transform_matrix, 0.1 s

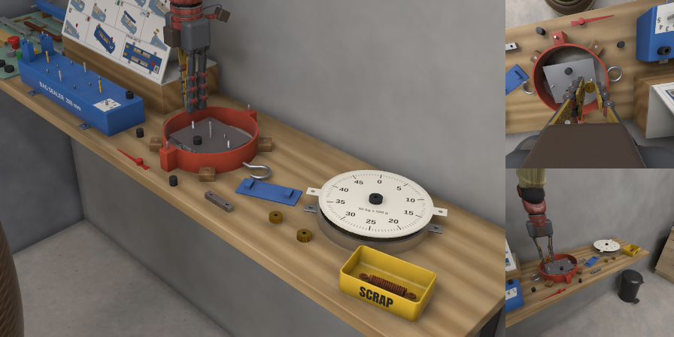R 686 -36 98, -2 -1 -100, 30 95 -1, 22. Camera -235 -845 723, 68 48 -55, 58 -82 0
matrix: -0.954 0.299 -0.016 0.686 0.299 0.954 -0.010 -0.036 0.012 -0.014 -1.000 0.098; gripper: 0.022

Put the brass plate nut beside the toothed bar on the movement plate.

matrix: -0.954 0.299 -0.006 0.689 0.299 0.954 -0.006 -0.030 0.004 -0.007 -1.000 0.082; gripper: 0.018
